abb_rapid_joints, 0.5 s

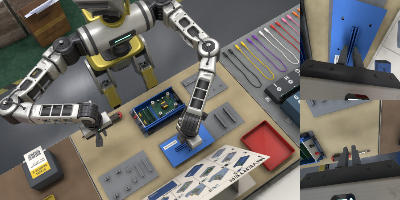R joints 91 64 -83 121 -86 96 -125, 368 -250 120, 0 0 -100, 5 -100 0, 11. L joints 90 10 -100 60 -85 81 -37, 544 46 35, 0 0 -100, 100 4 0, 15. Torso joints 337. Base. Camera 835 -209 1155, -43 17 -89, 48 87 -7
T_ROB_R: MoveAbsJ [91.2,64.1,-83.4,121.4,-85.5,96.2,-125.1], vmax, fine, tool0;
T_ROB_R: g_MoveTo 10.8;
T_ROB_L: MoveAbsJ [90.0,9.5,-100.3,60.1,-84.7,81.1,-37.4], vmax, fine, tool0;
T_ROB_L: g_MoveTo 15.4;
Set_torso [336.9];
Set_base [0.0,0.0,0.0];

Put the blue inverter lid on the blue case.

T_ROB_R: MoveAbsJ [91.2,64.1,-83.4,121.5,-85.5,96.2,-125.1], vmax, fine, tool0;
T_ROB_L: MoveAbsJ [95.0,12.4,-98.2,68.1,-82.6,85.3,-32.5], vmax, fine, tool0;
T_ROB_L: g_MoveTo 0.0;
